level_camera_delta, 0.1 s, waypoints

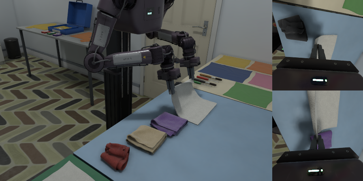R 195 516 1030, 22 96 -17, 75 -28 -60, 4. L 344 516 1226, 21 96 -17, 76 -27 -59, 5. Base. Camera 1425, 1 45 90, 100 -2 0

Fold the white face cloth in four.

R520510490500500500502 L520510490499500499502 B500500500
